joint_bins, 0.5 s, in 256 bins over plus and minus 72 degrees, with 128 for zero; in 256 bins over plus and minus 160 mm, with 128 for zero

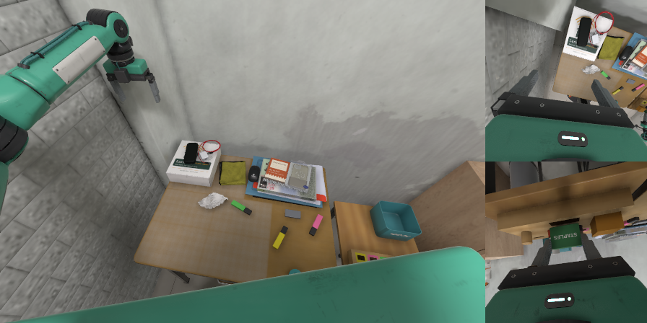R joints 16 78 -123 106 -61 -79 -20, 138 -546 82, 75 -25 -61, 31 95 0, 59. L joints 87 26 -75 56 79 -100 17, 772 246 474, 1 1 -100, -20 -98 -1, 110. Torso joints 812. Base. Head -8 50. Camera 131 -13 858, 63 -9 -77, -15 -99 0

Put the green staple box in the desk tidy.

127 125 128 125 129 127 129 117 128 128 128 128 128 128 128 255 128 128 128 128 128 128
